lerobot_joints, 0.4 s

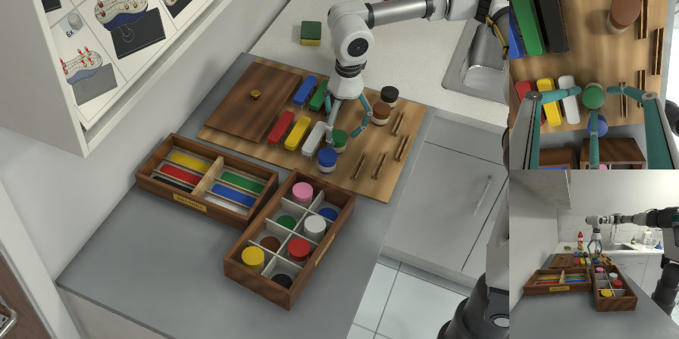R joints 85 82 -89 112 -93 86 76, 400 -379 64, 0 0 -100, -70 71 0, 59, tips 0 -36 199, 30 17 199, -31 18 199. Torso joints 413. Base. Camera 301 682 1087, 20 -64 -74, -96 -29 0
{"j1.pos": 85.3, "j2.pos": 81.9, "j3.pos": -89.2, "j4.pos": 111.9, "j5.pos": -92.8, "j6.pos": 86.4, "j7.pos": 75.7, "grip.pos": 34, "thumb_x.pos": 0.0, "thumb_y.pos": -36.2, "thumb_z.pos": 199.1, "index_x.pos": 30.5, "index_y.pos": 17.5, "index_z.pos": 199.1, "middle_x.pos": -31.0, "middle_y.pos": 17.9, "middle_z.pos": 199.1, "t1.pos": 412.6, "forward.pos": 0.0, "left.pos": 0.0, "turn_left.pos": 0.0}

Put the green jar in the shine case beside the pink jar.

{"j1.pos": 84.6, "j2.pos": 81.8, "j3.pos": -89.5, "j4.pos": 111.8, "j5.pos": -93.3, "j6.pos": 85.4, "j7.pos": 75.7, "grip.pos": 31, "thumb_x.pos": 0.0, "thumb_y.pos": -33.2, "thumb_z.pos": 199.1, "index_x.pos": 27.5, "index_y.pos": 16.0, "index_z.pos": 199.1, "middle_x.pos": -28.0, "middle_y.pos": 16.4, "middle_z.pos": 199.1, "t1.pos": 412.6, "forward.pos": 0.1, "left.pos": -0.2, "turn_left.pos": 0.0}
